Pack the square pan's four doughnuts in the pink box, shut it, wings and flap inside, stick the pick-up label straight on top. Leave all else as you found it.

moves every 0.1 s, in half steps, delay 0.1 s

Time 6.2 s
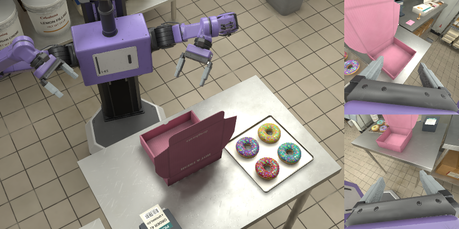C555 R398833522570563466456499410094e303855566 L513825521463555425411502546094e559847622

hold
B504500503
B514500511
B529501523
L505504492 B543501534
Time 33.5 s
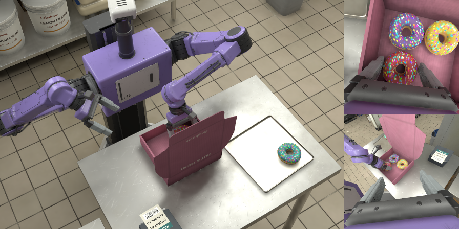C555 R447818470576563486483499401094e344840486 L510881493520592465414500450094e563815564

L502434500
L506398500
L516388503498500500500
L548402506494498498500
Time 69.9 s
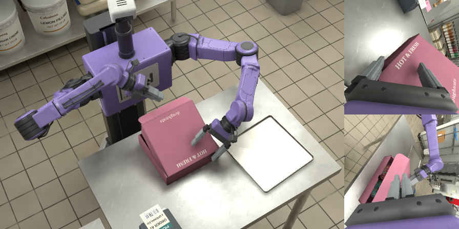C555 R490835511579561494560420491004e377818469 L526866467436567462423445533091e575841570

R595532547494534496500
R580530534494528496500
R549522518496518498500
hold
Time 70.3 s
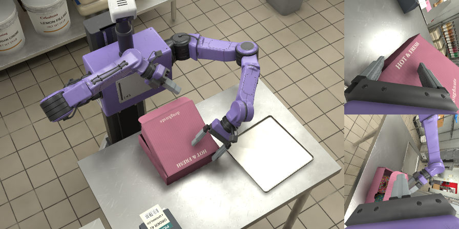C555 R506841521578558476555419483000e402801477 L526866467436567462423445533091e575841570

hold
hold
hold
R504520494
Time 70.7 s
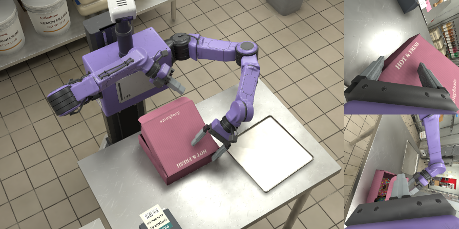C555 R508842522577557473554418481000e406799479 L526866467436567462423445533091e575841570

R509540487
R510556479502500500500
R508556475
R506552470
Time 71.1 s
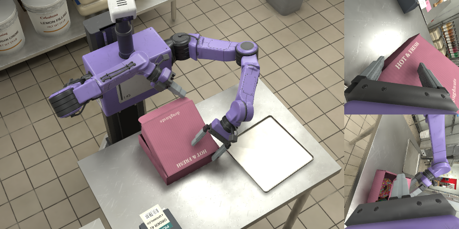C555 R510848520577558473554418481000e408800478 L526866467436567462423445533091e575841570

R504546470
R501540480 L498502502496504498500
R499534492 L498502506492508495500
R498532500 L497504510488512493500
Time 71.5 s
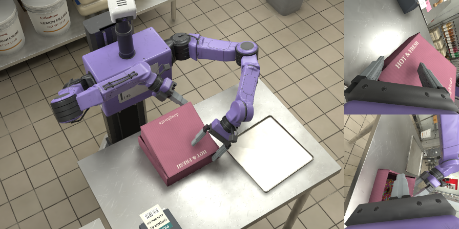C555 R511857515577557474554418481000e409804475 L526866467436567462423446535091e575842570

R496530504 L497504510488514493500
R498528504 L497504510489514491500
R498522504 L497504508488512493500
R498520504 L497504508488512493500
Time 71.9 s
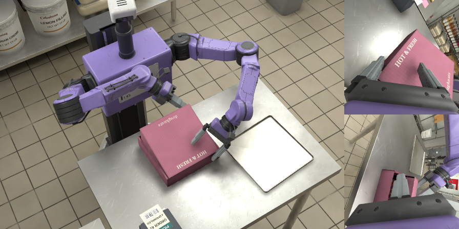C555 R510861516577558474554418481000e410805474 L526866468436567462424453544091e576842571

R498516504 L497504510488512493500
R498514504 L497504510490514493500
R498506506 L497504508490512493500
R491492515 L498504506494508496500
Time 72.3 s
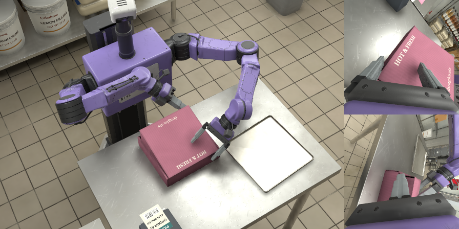C555 R509865517577558474554418481000e412805475 L525867469436567461426460553092e576843572

R482474523500502500500 L498504504496506496500
R473460508500510502500 L500508506494508496500
R467456482502520506500 L500508506490510493500
R472466446504532506500 L499508508489512491500
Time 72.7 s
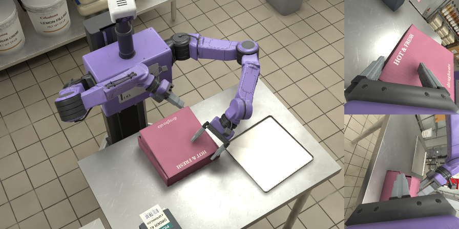C555 R506861519576558471554419479000e409802477 L525867470436567462428464559091e577843573

R481480424504536506500 L499508508489512491500
R496496419502534504500 L500506506492510493500
R503510430500526504500 L502500502
R505522456 L510474505498502498500
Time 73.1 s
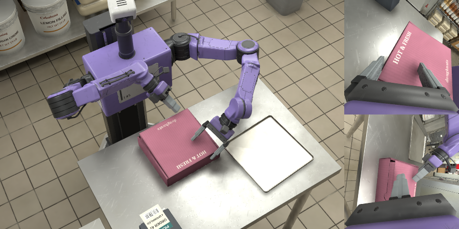C555 R503857507567562458552421466000e405801477 L525868472436567462430471566091e577843574

R501534482500506500500 L523448514496498498496
R500538498 L537434541488492493500
R500540502 L549438570481488487469
R500532502 L557450592475484480500
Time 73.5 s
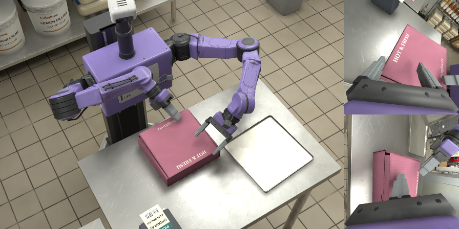C555 R504862503564562455550421464000e407802477 L529861474438567459429474566087e577841577

R500526502 L559458599472482478464
R500514502 L550466590475484482500
L539472573479488484500
L523484544489492491500
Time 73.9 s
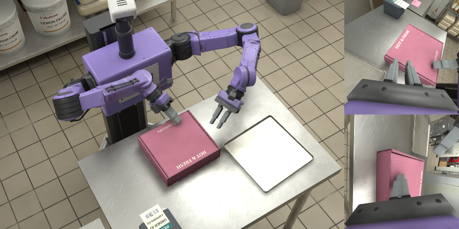C555 R504867503565561455550421464000e409803476 L539853491451565442420494560022e578842601

R500502500 L511494521
hold
L500500500500500500478
L500500498
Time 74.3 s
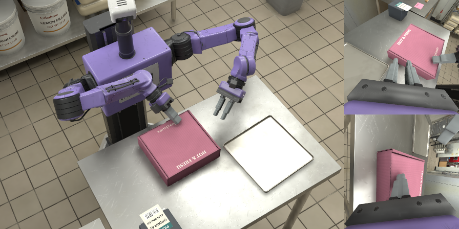C555 R504867503565562455550421464000e410802476 L542851496456564437418500557022e577844609

hold
hold
hold
hold
R500488500
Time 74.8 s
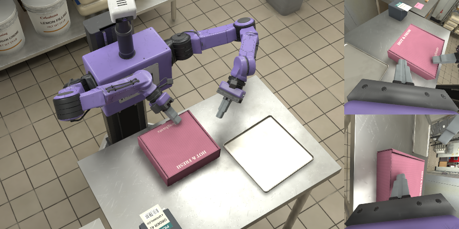C555 R504867503565562455550421464000e410803476 L542851496456564437418500557000e577844609

R500476496
R494460477
R483454453
R472452422500504500500
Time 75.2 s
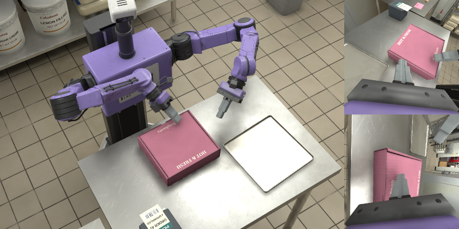C555 R503863501564562455550421464000e407802476 L542851496456564437418500557000e577844609

R463458401500508500510
R458470387500512500507
R456482383500514500500
R457490381500516500507
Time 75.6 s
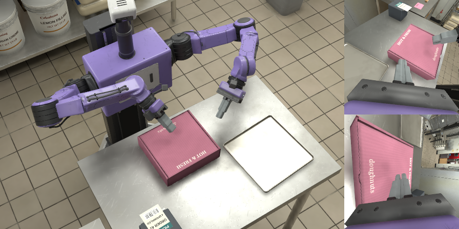C555 R497856483562562452549421462004e391807473 L542851496456564437418500557000e577844609

R457494381500518500514
R455496378500518500500
R455496378498518500508
R455496380498518500500
